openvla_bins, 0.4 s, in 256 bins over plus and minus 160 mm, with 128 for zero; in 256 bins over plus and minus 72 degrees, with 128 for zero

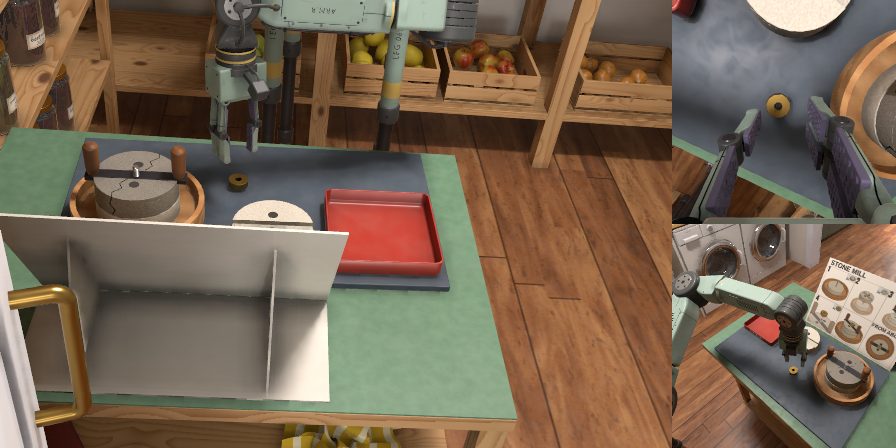R -165 -132 1363, -6 83 55, -82 27 -50, 45. Camera 886, 10 -76 -64

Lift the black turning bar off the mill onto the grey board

113 105 90 108 149 136 95
